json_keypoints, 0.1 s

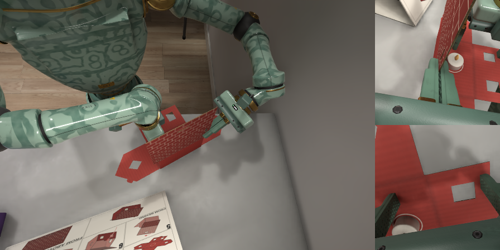R 430 100 13, 0 0 -100, -98 -18 0, 109. L 509 246 105, 18 -84 -52, -98 -18 -6, 1. Base. Camera 664 85 632, -34 21 -92, 36 93 8
{"right": {"points": [430.1, 99.9, 133.4, 493.7, 111.4, 13.3, 366.2, 88.7, 13.4]}, "left": {"points": [487.5, 346.5, 167.3, 499.0, 244.4, 104.6, 519.5, 248.1, 105.8]}, "base": [0.0, 0.0, 0.000]}

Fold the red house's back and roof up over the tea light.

{"right": {"points": [430.6, 100.4, 131.9, 493.2, 112.4, 11.3, 365.8, 88.6, 12.5]}, "left": {"points": [489.9, 347.8, 163.6, 502.1, 245.1, 102.0, 521.8, 248.7, 103.1]}}
